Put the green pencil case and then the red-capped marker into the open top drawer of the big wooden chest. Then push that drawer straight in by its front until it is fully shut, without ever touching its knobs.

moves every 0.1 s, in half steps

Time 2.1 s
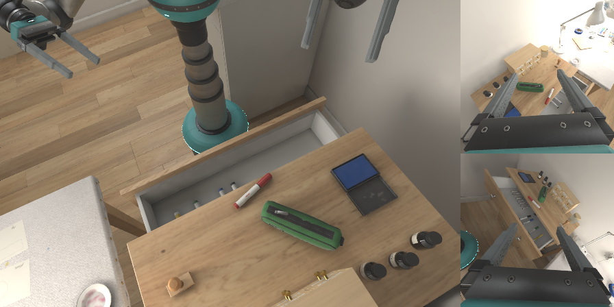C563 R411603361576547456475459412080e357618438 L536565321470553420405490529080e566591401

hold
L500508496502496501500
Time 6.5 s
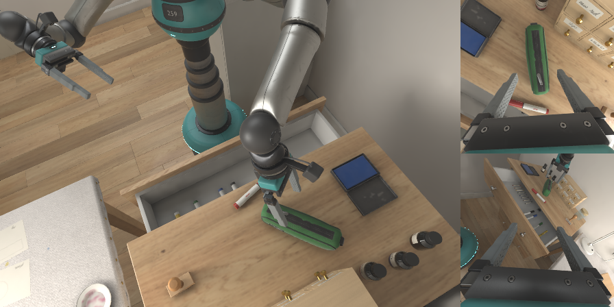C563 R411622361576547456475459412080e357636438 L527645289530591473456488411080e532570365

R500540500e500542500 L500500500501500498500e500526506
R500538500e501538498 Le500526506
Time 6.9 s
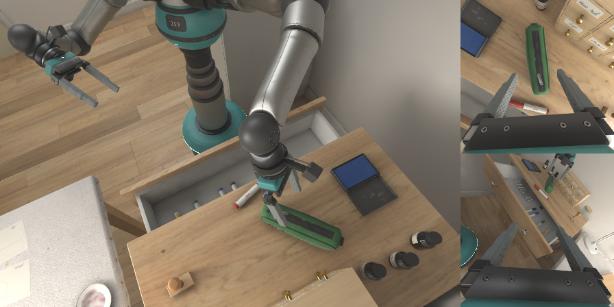C563 R411629361576547456475459412080e357644438 L527645289530591473456488411080e532576366

R500526500e500526500 Le499516504
R500522500e500522500 Le499514504
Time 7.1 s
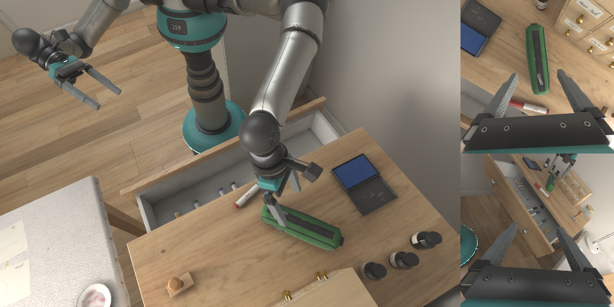C563 R411633361576547456475459412080e357647438 L527645289530591473456488411080e532578367

R500516500e500516500
R500510500 L500502500
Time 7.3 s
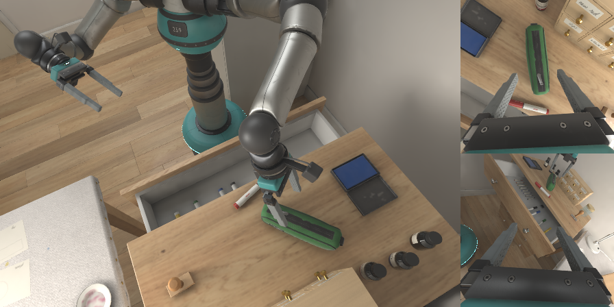C563 R411634361576547456475459412080e357649438 L527645289530591473456488411080e531579367

hold
hold
hold
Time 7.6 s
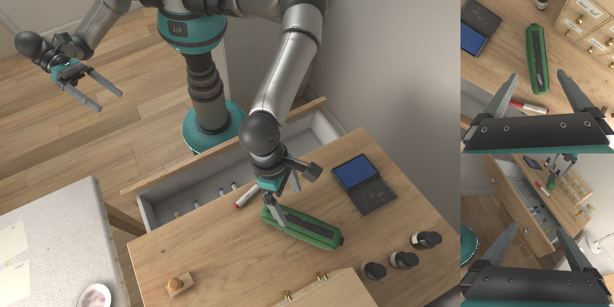C563 R411634361576547456475459412080e357649438 L527645289530591473456488411080e531579367

L506514496
L512526490500498500500
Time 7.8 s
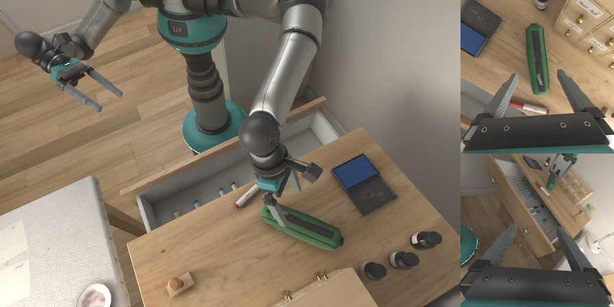C563 R411634361576547456475459412080e357649438 L527645288530591473456488411080e531579367

R500500500 L519540484500496500500
L520550480
